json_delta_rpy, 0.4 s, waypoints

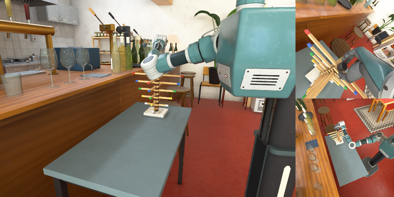R 367 -690 1055, 0 0 -100, 8 -100 0, 35, tips 15 22 124, 24 71 125, 6 71 125, -10 40 66, -21 39 60. Base. Camera 264 592 1215, 13 -95 -28, -99 -13 1

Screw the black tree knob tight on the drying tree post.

{"arm": {"position": {"x": -0.3, "y": -1.6, "z": 0.2}, "rotation": {"roll": 0.0, "pitch": 0.3, "yaw": 49.1}, "thumb": {"thumb_x": 0.1, "thumb_y": -0.2, "thumb_z": 0.0}, "index": {"index_x": 0.0, "index_y": -0.3, "index_z": 0.0}, "middle": {"middle_x": -0.1, "middle_y": -0.7, "middle_z": -0.1}, "ring": {"ring_x": -0.1, "ring_y": -0.1, "ring_z": -0.3}, "little": {"little_x": 0.5, "little_y": 0.1, "little_z": -0.5}}, "base": {"forward": -0.2, "left": 0.0, "turn_left": 0.0}}
